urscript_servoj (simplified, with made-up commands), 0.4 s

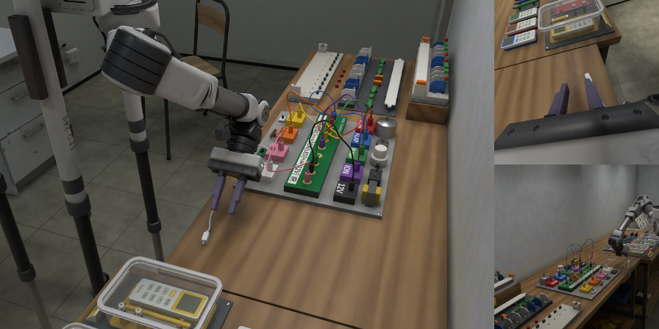R joints 63 108 -122 140 -111 106 171, 521 -191 63, -4 -77 -64, -100 6 0, 30. Torso joints 642. Base. Camera 799 -908 677, -25 80 -55, 95 30 0
servoj([1.0990, 1.8845, -2.1228, 2.4416, -1.9458, 1.8464, 2.9772])
rq_move(185)
set_torso([0.642])
set_base([0.000, 0.000, 0.0000])

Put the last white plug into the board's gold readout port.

servoj([1.1125, 1.8801, -2.1470, 2.4494, -1.9735, 1.8365, 2.9802])
rq_move(195)
